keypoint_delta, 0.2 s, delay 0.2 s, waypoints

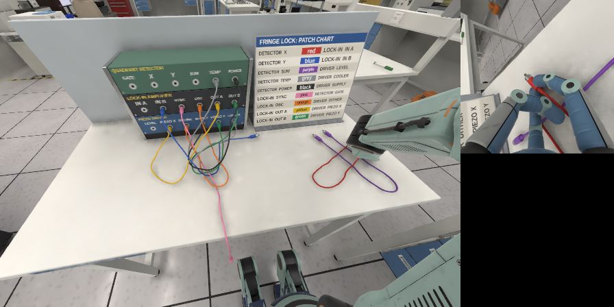R 486 398 372, 64 64 42, -53 77 -35, 18, tips 0 28 100, 9 -3 142, -12 2 145. Base. Head -9 49. Camera 1276, 0 75 66, 100 0 0

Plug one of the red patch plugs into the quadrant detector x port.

R491469500490514495506490505t500500500i482500491m518496489 B500499500 E499500
